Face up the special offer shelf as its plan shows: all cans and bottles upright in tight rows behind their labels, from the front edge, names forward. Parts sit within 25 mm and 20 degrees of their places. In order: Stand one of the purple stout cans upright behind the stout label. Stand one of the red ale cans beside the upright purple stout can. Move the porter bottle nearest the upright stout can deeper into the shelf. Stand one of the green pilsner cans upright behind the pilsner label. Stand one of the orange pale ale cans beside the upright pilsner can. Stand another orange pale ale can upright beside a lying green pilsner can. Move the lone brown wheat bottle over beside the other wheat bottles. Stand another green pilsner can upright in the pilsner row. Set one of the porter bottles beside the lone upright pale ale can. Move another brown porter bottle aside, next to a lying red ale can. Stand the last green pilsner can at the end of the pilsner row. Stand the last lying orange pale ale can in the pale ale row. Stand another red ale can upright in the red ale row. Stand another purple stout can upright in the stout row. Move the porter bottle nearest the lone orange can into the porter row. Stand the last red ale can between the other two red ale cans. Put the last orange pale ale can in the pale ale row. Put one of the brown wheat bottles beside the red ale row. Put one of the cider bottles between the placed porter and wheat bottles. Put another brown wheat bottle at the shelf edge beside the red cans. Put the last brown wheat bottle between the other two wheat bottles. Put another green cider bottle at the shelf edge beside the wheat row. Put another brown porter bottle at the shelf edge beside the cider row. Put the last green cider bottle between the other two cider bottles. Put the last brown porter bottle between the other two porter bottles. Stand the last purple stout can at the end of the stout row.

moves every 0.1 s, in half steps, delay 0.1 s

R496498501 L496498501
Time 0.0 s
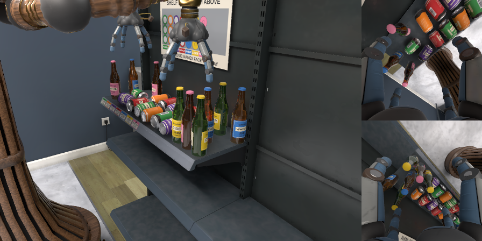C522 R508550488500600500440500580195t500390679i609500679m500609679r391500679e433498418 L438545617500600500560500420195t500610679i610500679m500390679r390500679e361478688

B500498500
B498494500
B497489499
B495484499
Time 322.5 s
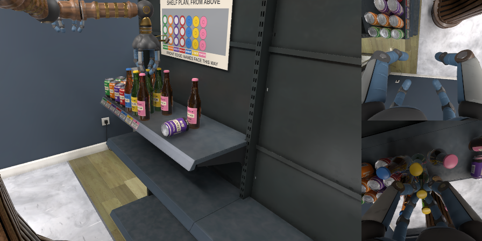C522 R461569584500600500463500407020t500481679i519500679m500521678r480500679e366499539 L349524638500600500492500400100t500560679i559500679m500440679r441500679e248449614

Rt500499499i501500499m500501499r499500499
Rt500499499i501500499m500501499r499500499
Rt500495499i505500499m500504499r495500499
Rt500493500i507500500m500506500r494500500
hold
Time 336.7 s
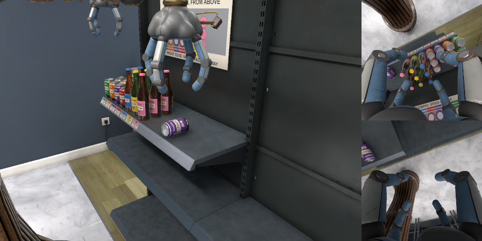C522 R497542422500600500451500413100t500440679i559500679m500560679r440500679e455482515 L418524582499600500425500566107t500563679i563500679m500437679r437500679e331459638

L608524408499600497500e646534457
L608538408499598497500e635542451
L605556411499596496500e628550443
L601570414501596496500e617554437
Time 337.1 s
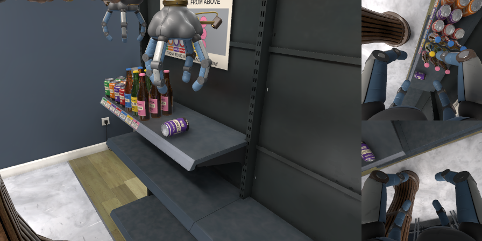C522 R497542422500600500451500413100t500440679i559500679m500560679r440500679e455482515 L442529562499600499494501600107t500563679i563500679m500437679r437500679e364466629

L598582418501594496500e609556430
L595594421499590496500e597560428
L589602425499584496500e585560426
L584608429499580496500e575562422
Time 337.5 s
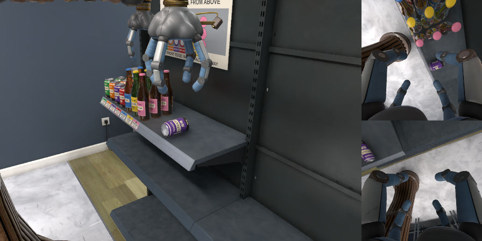C522 R497542421500600500451500413100t500440679i559500679m500560679r440500679e455482515 L465547543498600500563501578107t500563679i563500679m500437679r437500679e389478613

L577610438499572496500e565564423
L570608446500566494500e553556427
L561608453500558494500e543558430
L554602461499550496500e536554432
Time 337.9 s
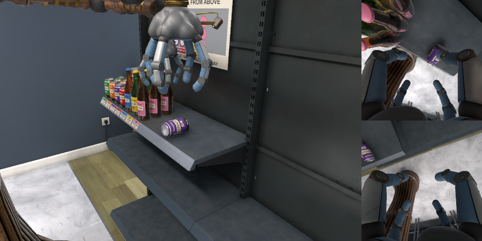C522 R498542421500600500451500413100t500440679i559500679m500560679r440500679e455482515 L483572528498600500595502530107t500563679i563500679m500437679r437500679e405491595

L543590468499542496500e527550440
L534576474498534495500e520542450
L527558482499526496500
L519542488499518496500
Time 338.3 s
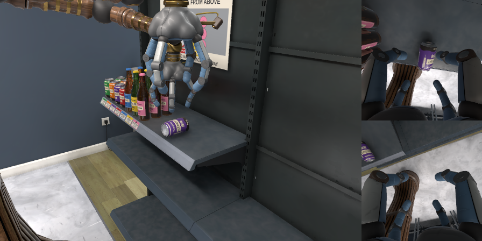C522 R498542421500600500451500413100t500440679i559500679m500560679r440500679e455482515 L494592519498600500600502496107t500563679i563500679m500437679r437500679e413501580

L510526495499510496500
L504512501499504496500
hold
L497498503
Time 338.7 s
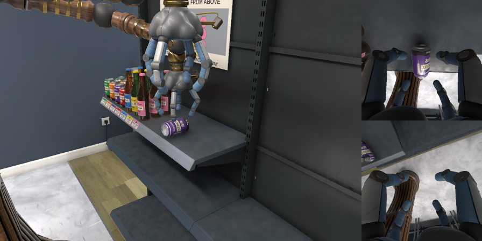C522 R497542421500600500451500413100t500440679i559500679m500560679r440500679e455482515 L498599516499600500599500485107t500563679i563500679m500437679r437500679e414505575

hold
hold
hold
hold
R495496502 L496498505
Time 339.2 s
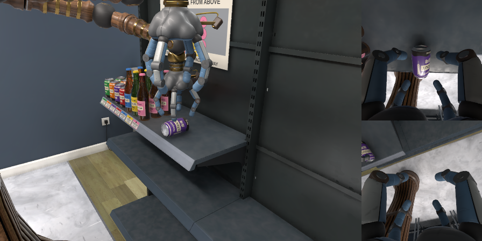C522 R497542421500600500451500413100t500440679i559500679m500560679r440500679e455482515 L498599517500600500599500486107t500563679i563500679m500437679r437500679e414505575

R492496504
L495498502
hold
hold
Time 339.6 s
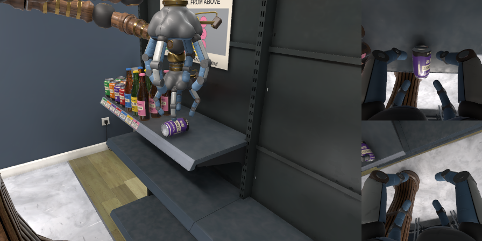C522 R497542422500600500451500413100t500440679i559500679m500560679r440500679e455482516 L498599517500600500599500486107t500563679i563500679m500437679r437500679e414505576

R497498501
L496506501
L496522501
L496540501
L496558501
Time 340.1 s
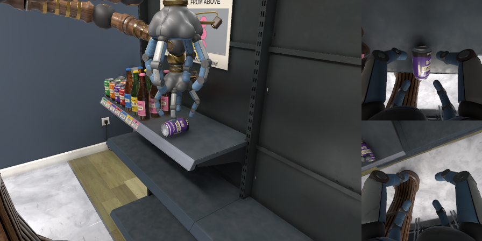C522 R497542422500600500451500413100t500440679i559500679m500560679r440500679e455482516 L498602517500600500599500486107t500563679i563500679m500437679r437500679e414506575

L497560501t500494500i494500500m500506500r506500500e502530475
L497548501t500489500i489500500m500511500r511500500
L496526501t500495500i495500500m500505500r505500500
L496510501t500500499i499500500m500499500r501500500
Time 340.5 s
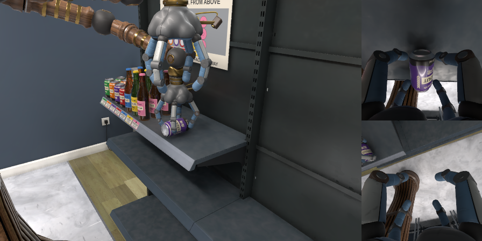C522 R497542422500600500451500413100t500440679i559500679m500560679r440500679e454482516 L498614517500600500599500486098t500558679i559500679m500441679r441500679e414512572

Lt500496499i494502499m498505499r504499499
Lt500491498i488502497m498512497r511499497
Lt500488498i483502496m498517496r515499496
Lr514498497
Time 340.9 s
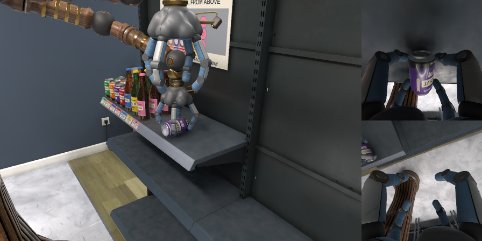C522 R497542422500600500451500413100t500440679i559500679m500560679r440500679e454482516 L498616517500600500599500486095t500557679i557499679m501443679r444501678e413513571

Lm498514497
Li486504496m497513497r512496497
Li486505496
hold
L494486500
L494464500503496499500i486506496m496513497r512495497
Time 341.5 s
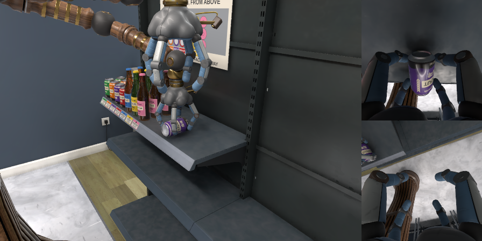C522 R497542422500600500451500413100t500440679i559500679m500560679r440500679e454482516 L498615517500600500599500486092t500556679i555498678m502445678r445502678e413513572

L495448502502490494500
L493444502503482492500i486507496m495513497r512494497
L490454505504474489500e496476524
L488476504503466484500e492488525
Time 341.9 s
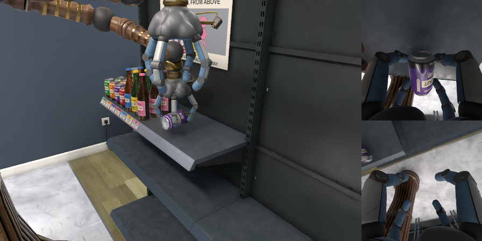C522 R497542422500600500451500413100t500440679i559500679m500560679r440500679e454482516 L497606518505600502600495496092t500556679i555498678m502445678r445502678e412509576

L487492506502460482500i486508496e488500523
L485498506501456479500e486506523
L485496506500450475500e483510526
L483498507498446470500i486509496m494513497r512493497e481520525
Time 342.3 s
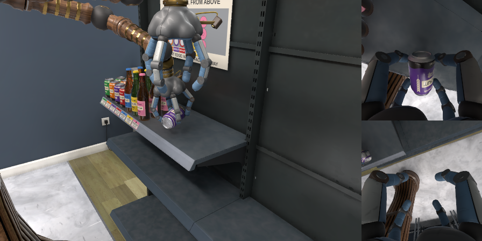C522 R497542422500600500451500413100t500440679i559500679m500560679r440500679e455482516 L495604519519598508594479528092t500556679i555498678m502445678r445501678e409507583

L480498508495444466500e474530527
L480498508491440465500e471540524
L480498508486438461500e465552522
L480500508483440458500e463562517
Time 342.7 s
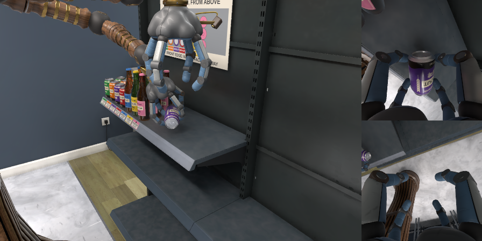C522 R497542422500600500451500413100t500440679i559500679m500560679r440500679e455482516 L493604521539591516563461567092t500556679i555498678m502445678r445501678e404514589

L480500508480440455500
L480500508476442452500i486510496m492513497r512493497
L480500510471442450500
L480502510466444446500
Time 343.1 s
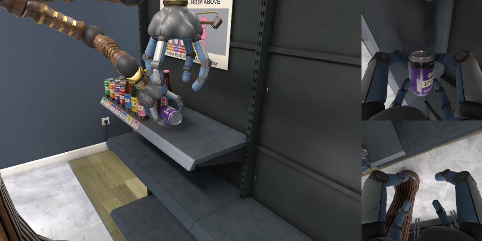C522 R497542422500600500451500413100t500440679i559500679m500560679r440500679e455482516 L490604523560577524512462592092t500556679i556498678m502445678r445501678e394530592

L478502509461446442500
L477502511456448438500e412604480
L477504511454452438500e408598472
L480504510452460437500m491513497r512492497e408590466
